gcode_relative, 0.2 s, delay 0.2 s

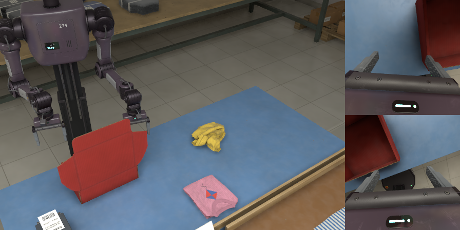R 434 -111 230, 13 0 -99, 0 -100 0, 110. L 410 287 151, 14 0 -99, 0 -100 0, 110. Base. Camera 1858 58 1350, -77 22 -60, 28 96 -1

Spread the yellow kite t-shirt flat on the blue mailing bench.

M100 (base) -1.7 40.0 1.2
